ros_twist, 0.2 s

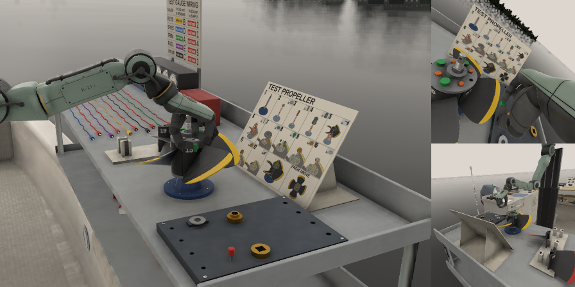R 756 -156 1054, 6 -2 -100, 98 -21 6, 3, tips 22 40 128, 24 69 130, 8 54 76, -14 52 67. Base. Camera 286 -1185 1466, 43 84 -33, 89 -45 1

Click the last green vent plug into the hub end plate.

twist: {linear: {x: 0.088, y: 0.214, z: 0.079}, angular: {x: -0.03, y: 0.01, z: 0.47}}
gripper: {position: 0.000}
thumb: {thumb_x: 0.000, thumb_y: 0.000, thumb_z: 0.000}
index: {index_x: 0.000, index_y: 0.000, index_z: 0.000}
middle: {middle_x: 0.000, middle_y: 0.000, middle_z: 0.000}
ring: {ring_x: 0.000, ring_y: 0.000, ring_z: 0.000}
cmd_vel: {linear: {x: 0.000, y: 0.000}, angular: {z: 0.00}}
